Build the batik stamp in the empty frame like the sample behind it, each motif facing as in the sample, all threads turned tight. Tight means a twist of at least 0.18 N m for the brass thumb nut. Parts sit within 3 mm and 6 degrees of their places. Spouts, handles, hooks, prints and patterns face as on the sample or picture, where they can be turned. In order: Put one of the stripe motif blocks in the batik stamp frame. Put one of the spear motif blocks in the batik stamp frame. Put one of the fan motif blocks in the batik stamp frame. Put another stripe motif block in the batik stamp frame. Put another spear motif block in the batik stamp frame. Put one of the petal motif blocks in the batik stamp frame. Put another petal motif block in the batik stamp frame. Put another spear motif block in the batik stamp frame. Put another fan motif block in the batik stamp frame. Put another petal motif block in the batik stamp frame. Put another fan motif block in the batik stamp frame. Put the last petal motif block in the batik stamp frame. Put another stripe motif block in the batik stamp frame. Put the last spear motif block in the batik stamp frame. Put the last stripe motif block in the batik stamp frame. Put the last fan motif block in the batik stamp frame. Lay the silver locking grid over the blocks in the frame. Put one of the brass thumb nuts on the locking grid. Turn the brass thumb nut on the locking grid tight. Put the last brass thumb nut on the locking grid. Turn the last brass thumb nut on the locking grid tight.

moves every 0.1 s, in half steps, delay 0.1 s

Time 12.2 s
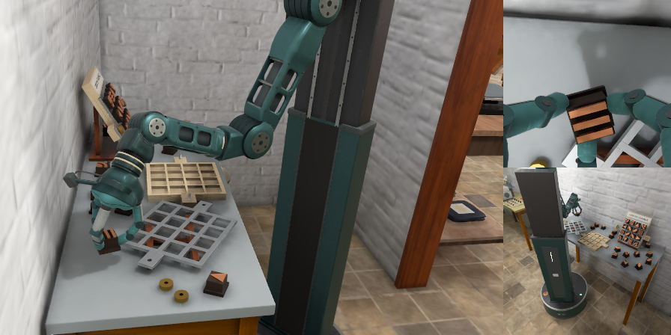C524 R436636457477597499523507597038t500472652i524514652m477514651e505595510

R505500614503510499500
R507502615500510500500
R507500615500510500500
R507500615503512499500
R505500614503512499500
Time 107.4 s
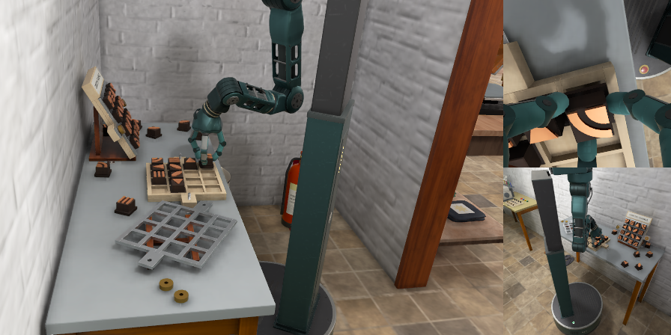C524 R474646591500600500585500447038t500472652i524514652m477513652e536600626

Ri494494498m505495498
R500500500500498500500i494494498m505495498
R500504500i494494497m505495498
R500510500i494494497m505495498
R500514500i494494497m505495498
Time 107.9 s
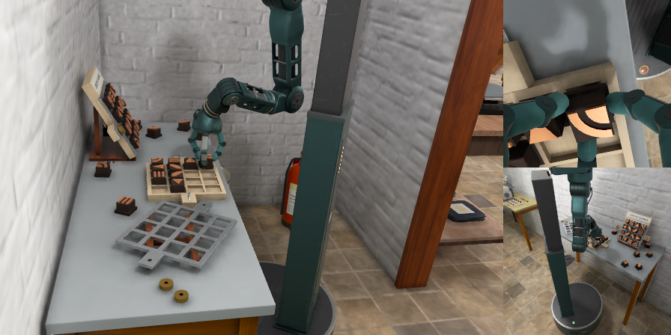C524 R474646591500600500585500448038t500472652i524514653m477513652e536600626

R500514500i495494497m505495497
R500514500i495494498m505495498
Ri495494498m505495498
Ri495494498m505495498
Rt500508497i494493497m506494497
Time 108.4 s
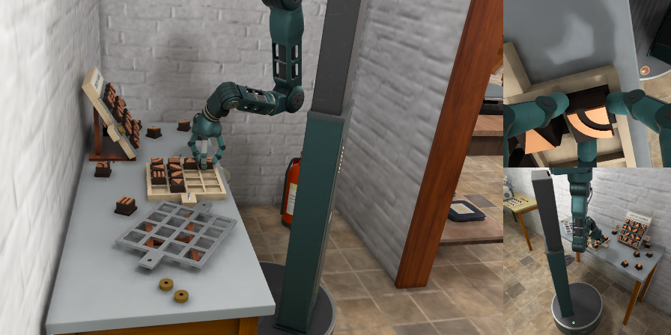C524 R474649591500600500585500448038t500472652i524514652m477513652e536600627

R500502500t500507498i495494498m505494498
Rt500506498i496495498m504496498
Rt500502500i499498500m501499500
R502500500t500499500i501500500m499500500
R502498500t500499500i501501500m499501500
R502494498t500498500i502501500m498501500
R502486498t500498500i502501500m498501500
R500480500t500495500i505503500m495503500
R497470506t500492500i508504500m492505500
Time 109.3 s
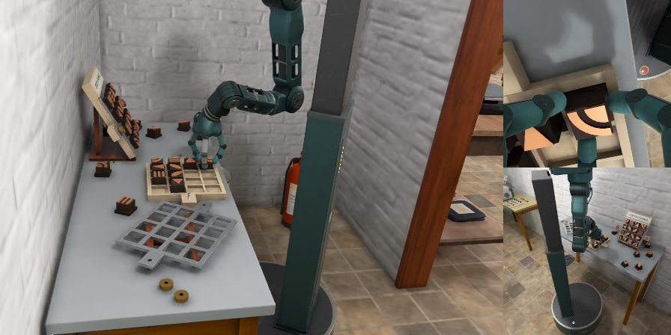C524 R474648590500600500585500448043t500469653i526515652m475515652e536600627

R494464515500502500500
R486470537502506500500
R477482558502508500500
R470492579502512500500
R466498595504514500500
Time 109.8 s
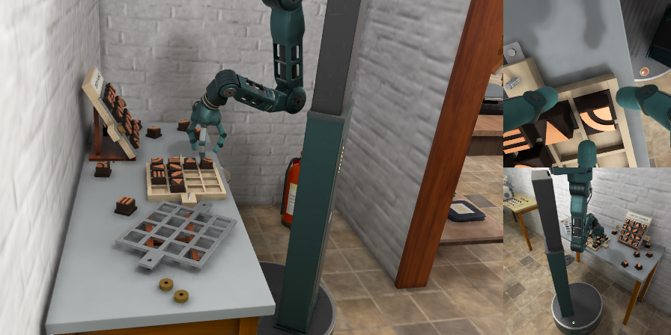C524 R471641597500600500584500445060t500461653i533519652m467519652e538600624

R463500602504514500500
R461500602504514500500
R463500604504514502500
R465500607504514502500
R465500607504514502500
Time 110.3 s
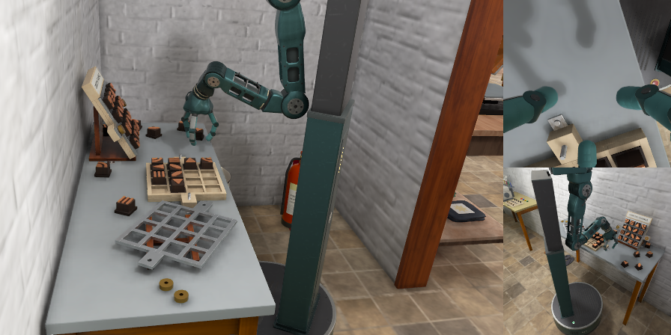C524 R462640623500600502576501435061t500461653i533519652m466519652e539601613

R465500607503512504500
R467500607503512504500
R467500607504514502500
R467500607504514502500
R467500607503512504500
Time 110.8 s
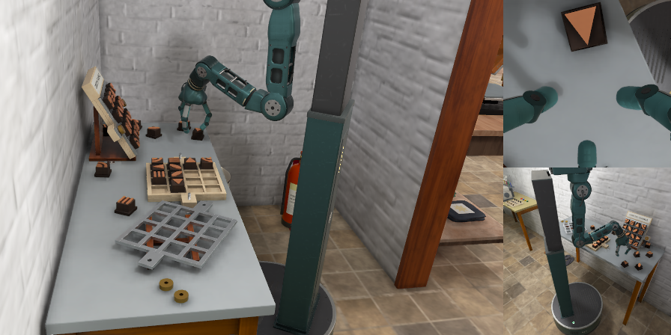C524 R454640650498600504568504427061t500461653i533519652m466519652e525603610

R469500605503512504500
R470498601503512504500
R475500592504512502500
R478502578502510502500
R483508560502508502500
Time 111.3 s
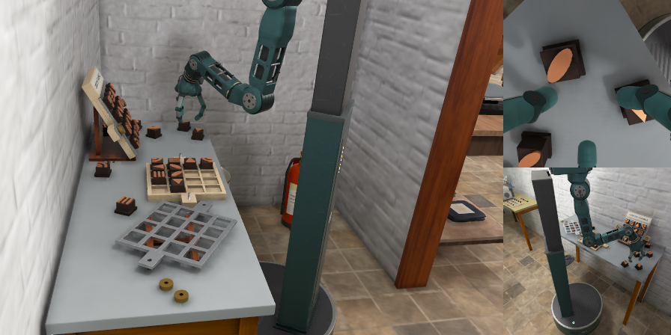C524 R446641676496600506559507420061t500461653i533519652m466519652e510602621

R487514545502506502500
R493516525
R497514512
hold
R500504500
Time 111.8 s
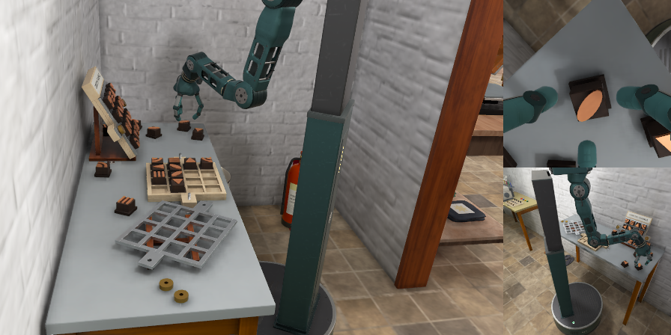C524 R443644687495600506556508417061t500461653i533519652m466519652e505600626

hold
hold
R498510500500502500500t500503500i498499500m502499500
R498522500t500509500i493496500m507496500
R498530500t500512500i490494500m510494500
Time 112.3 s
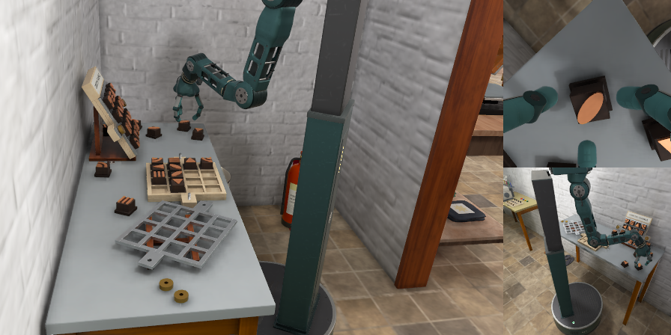C524 R443645687495600507555508417060t500462653i533519652m467519652e505600626

R500530500t500503499i497498499m503498499
R500524500t500507498i491495497m509495497
R500516500t500501500i497498500m503498500
R500508500t500503500i497498500m503498500
Rt500507498i492495498m508496498
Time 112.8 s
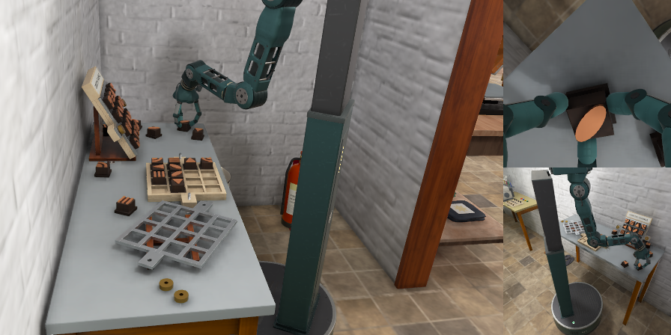C524 R443651687495600507555508417040t500472652i524514651m476514651e505600626

Rt500512495i486492494m514492494
hold
R500502500t500510496i488493495m512493495
R500494500t500509497i489494496m511494496
R500484498i490494496m510494496
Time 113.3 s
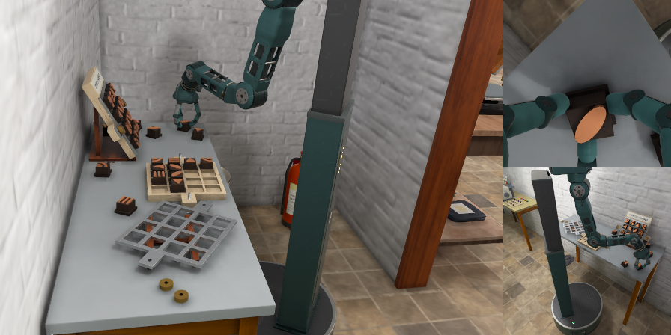C524 R443651687495600507555508417037t500473652i523513651m477514651e505600625

R500464498t500508497
R501450492i491495496m509495496
R503444472502498500500
R508450449500494500500
R515462423500490500500
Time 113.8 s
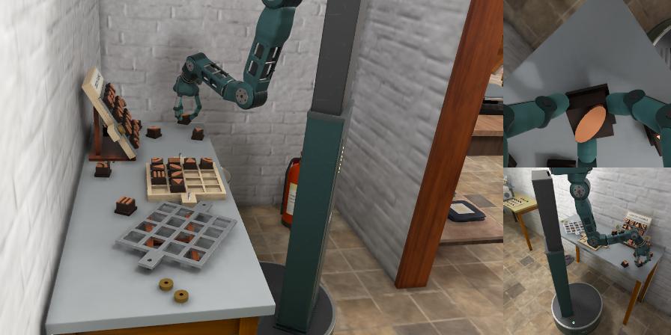C524 R443642685495600507555509417038t500472652i523514651m476514651e506601625

R519474406500488500500
R521488396498488498500
R521496392498488500500
R521500392498488500500
R521500392498488500500
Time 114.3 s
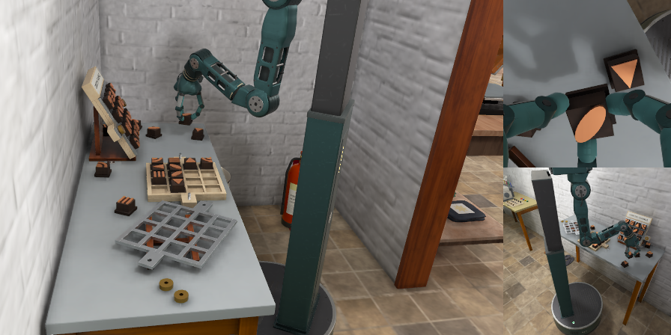C524 R448636661494600507563509423038t500472652i523514651m476514651e517603614

R519500392498488500500
R521502392498488500500
R521502392500488500500
R521500394500488500500
R521500392498488500500
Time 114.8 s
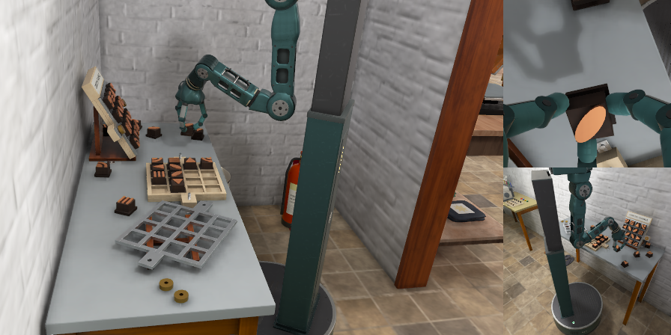C524 R453636633494600507571509430038t500472652i523514651m476514651e532602611

R519500392498488498500
R519500392498488498500
R519500392498488500500t500507498i492495497m508495497
R519502390498488500500
R519502390498488500500
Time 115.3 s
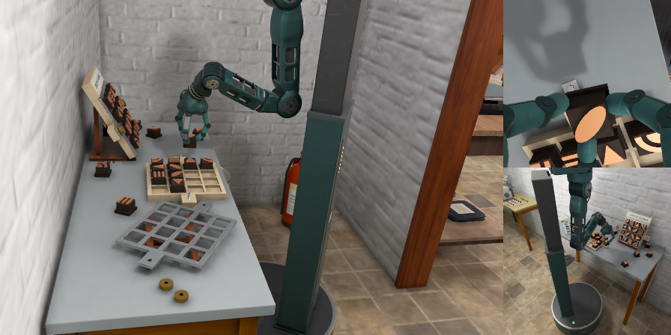C524 R459636605493600506578509438038t500472652i523514651m476514651e533602618

R519502395498488498500
R517502405498488498500
R514510419498490498500
R510520437498494500500
R507530463498496500500
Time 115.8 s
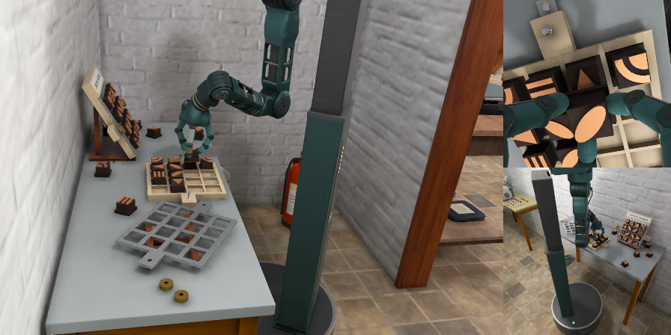C524 R463637580492600505584509446038t500472652i523514651m476514651e523603615

R504536484
R502532496
R500522500
hold
hold
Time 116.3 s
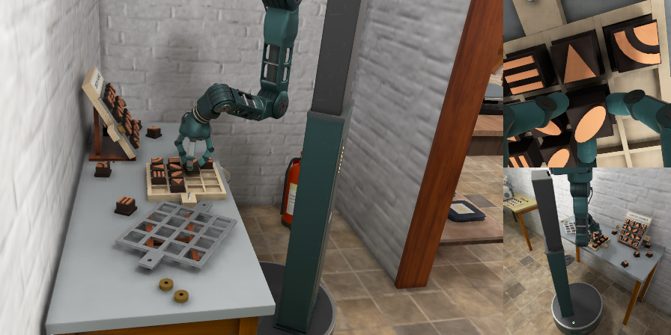C524 R464645575492600505585509448038t500472652i523514651m476514651e523603615

hold
R500502500
R500504500
R500508500
R500512500
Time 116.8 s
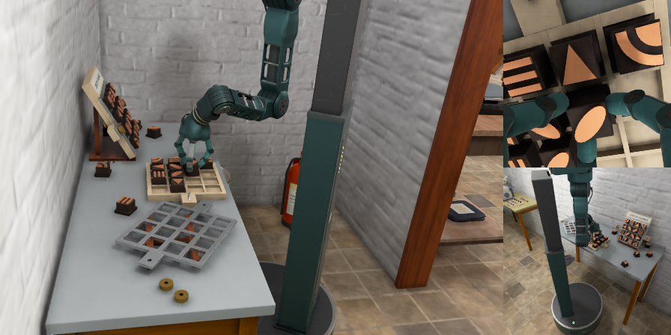C524 R464646575492600504585509448038t500472652i523514651m476514651e523603615

R500516500
R500514500i492494496m507494497
R500508500i492494496m507494497
Ri492494497m507494497
Ri492494497m507494497
R500502500i492494497m507494497
